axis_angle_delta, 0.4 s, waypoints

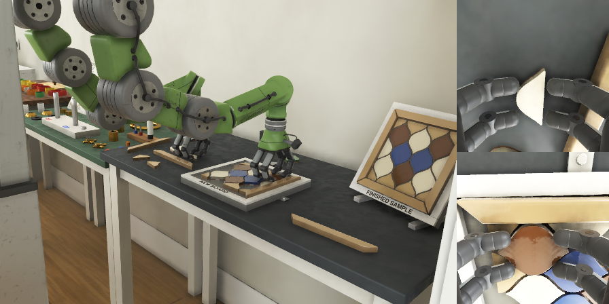R 579 -188 26, 0 0 -100, -100 0 0, 38, tips 18 -28 131, 18 27 131, -18 27 131, -18 -27 131. L 568 170 4, 0 0 -100, -99 -11 0, 24, tips 19 20 130, 18 -21 131, -18 -21 131, -18 21 131. Base. Camera -346 -955 463, 67 69 -29, 72 -69 3

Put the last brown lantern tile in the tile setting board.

right position: 0.0 0.0 -0.1; rotation: -0.88 0.44 -0.15 0.1; gripper: 4.4; thumb: 0.0 -0.3 0.0; index: 0.0 0.3 0.0; middle: 0.0 0.4 0.0; ring: 0.0 -0.4 0.0
left position: 0.0 0.0 0.0; gripper: 1.3; thumb: 0.0 -0.4 0.0; index: 0.0 0.7 0.0; middle: 0.0 0.8 0.0; ring: 0.0 -0.8 0.0
base: 0.0 0.0 0.0
